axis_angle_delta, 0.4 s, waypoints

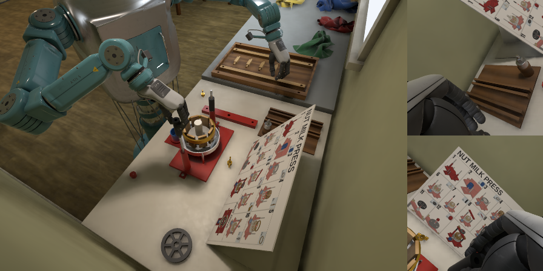R 519 -137 1041, 2 1 -100, 94 34 2, 14, tips 15 32 124, 21 61 125, 4 60 126. L 518 362 934, 0 0 -100, -98 17 0, 12, tips 15 -34 125, 21 -60 125, 4 -61 126. Base. Camera 891 -335 1482, -50 39 -78, 67 74 -6

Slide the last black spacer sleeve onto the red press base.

right position: -0.1 0.0 -3.9; gripper: 0.0; thumb: 0.1 1.3 -0.4; index: -0.1 -0.8 -0.2; middle: 0.0 -0.5 -0.2
left position: 0.0 0.0 0.0; gripper: 1.2; thumb: 0.0 0.0 0.0; index: 0.0 0.0 0.0; middle: 0.0 0.0 0.0
